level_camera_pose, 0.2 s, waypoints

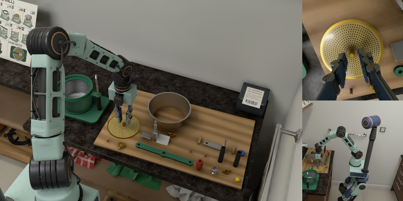R -85 1137 1023, 0 100 0, 94 0 -34, 25. Base. Camera 2013, 2 71 71, 100 -2 0
R479784506500600500594500466025 B500500500

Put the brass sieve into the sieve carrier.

R478788506501600500594499466025
